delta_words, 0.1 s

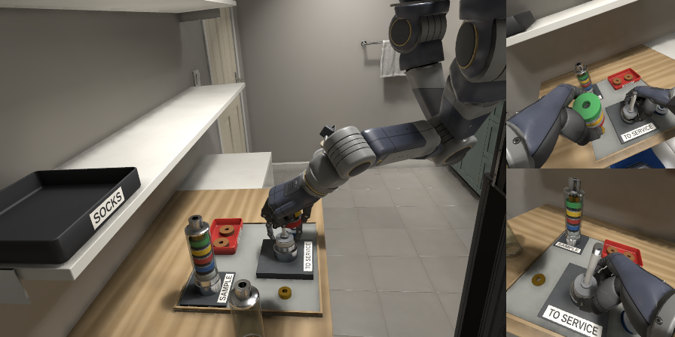R 29 546 771, -7 91 -42, -99 0 17, 35, tips 16 11 125, 15 78 126, 6 45 63, -10 43 56, -22 42 50. L 40 400 632, 5 93 37, 99 0 -14, 41, tips 16 -18 124, 24 -73 125, 7 -74 125, -10 -43 56, -22 -42 51. Base. Camera 632, -4 40 92, 99 10 0

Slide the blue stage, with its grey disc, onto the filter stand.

R right 2 up 7 away 9 tipaway 0 open 11t499494500i500509500m500499506r500498505l500498505 L right 0 close 15t502475494i499509498m499514495r500500500l501501501 B500500500
